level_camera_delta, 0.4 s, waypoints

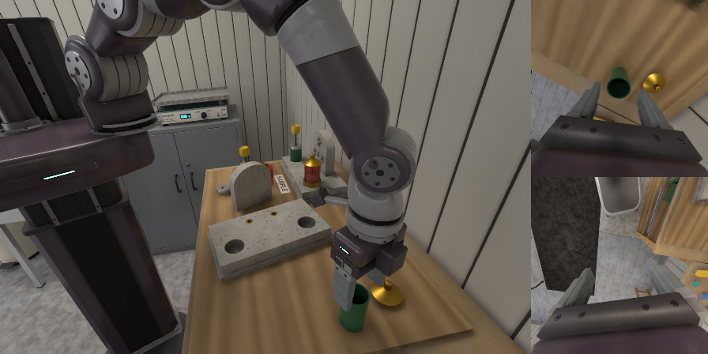R -370 112 121, 0 100 0, 87 0 50, 94. L 126 353 260, -1 100 0, 85 1 52, 66. Base. Camera 460, -3 48 88, 100 7 0

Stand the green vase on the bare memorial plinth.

R499500500500500500500 L503504501500499499500
